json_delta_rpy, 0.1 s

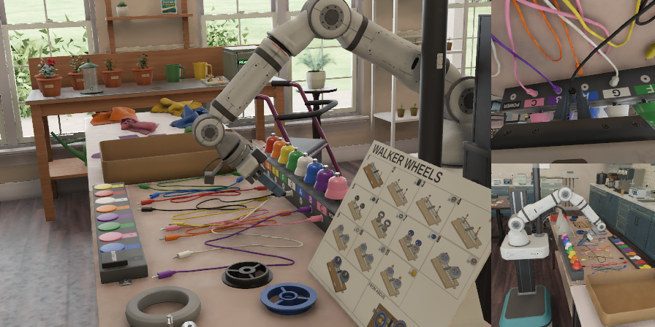R 62 469 872, -7 -70 -71, 99 -10 0, 11. Base. Camera -1252 827 1302, 95 -20 -26, -22 -97 -4

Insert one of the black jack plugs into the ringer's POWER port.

{"arm": {"position": {"x": -24.3, "y": -2.5, "z": 0.0}, "rotation": {"roll": 0.3, "pitch": -0.1, "yaw": 0.9}, "grip": 0.00}}
